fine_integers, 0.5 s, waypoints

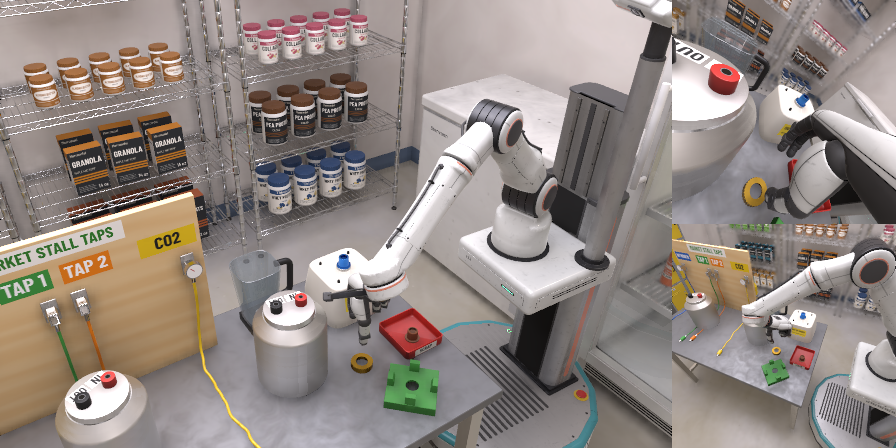R 599 40 121, 0 -1 -100, -38 -93 1, 68, tips 22 22 176, 34 111 178, 9 111 178, -14 57 93, -31 56 84. Base. Camera 1150 932 1120, -40 -73 -56, -88 48 0
59881,3982,12099,30729,-6021,-10,6800,2151,2173,17642,3403,11063,17778,889,11143,17772,-1370,5657,9307,-3056,5594,8418,0,0,0

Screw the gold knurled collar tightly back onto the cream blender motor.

60544,6205,4522,31237,-2992,34,6795,2092,2133,17641,3400,11052,17774,886,11149,17768,-1372,5690,9237,-2981,5605,8374,7,6,0
